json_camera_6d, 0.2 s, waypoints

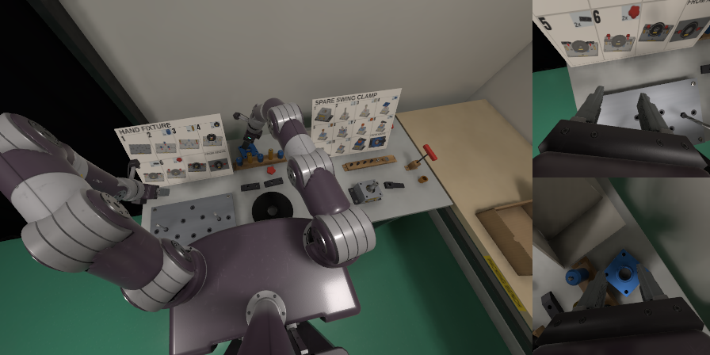R -100 -177 994, -36 36 86, 22 -87 45, 54. L -423 53 782, 6 9 99, 99 14 -7, 60. Base. Camera 885, 0 -46 -89
{"right": {"position": [-0.100, -0.177, 0.994], "rotation": [-0.908, -0.350, -0.229, 0.220, -0.865, 0.450], "gripper": 0.054}, "left": {"position": [-0.423, 0.053, 0.782], "rotation": [0.141, -0.987, 0.079, 0.988, 0.135, -0.072], "gripper": 0.060}, "base": [0.000, 0.000, 0.000]}

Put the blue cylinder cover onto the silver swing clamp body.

{"right": {"position": [-0.100, -0.173, 1.003], "rotation": [-0.904, -0.352, -0.241, 0.220, -0.869, 0.443], "gripper": 0.054}, "left": {"position": [-0.423, 0.053, 0.782], "rotation": [0.141, -0.987, 0.078, 0.988, 0.136, -0.071], "gripper": 0.060}, "base": [0.000, 0.000, 0.000]}
